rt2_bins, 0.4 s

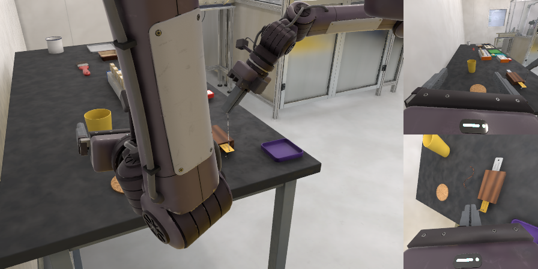R 454 80 983, 33 45 -83, 12 -89 -44, 2. L 354 427 1076, 96 -26 -11, -27 -96 -12, 110. Camera -158 645 1344, 70 -54 -47, -62 -78 -2

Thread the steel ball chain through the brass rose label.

0 159 121 102 101 107 130 241 128 128 128 128 128 128 0
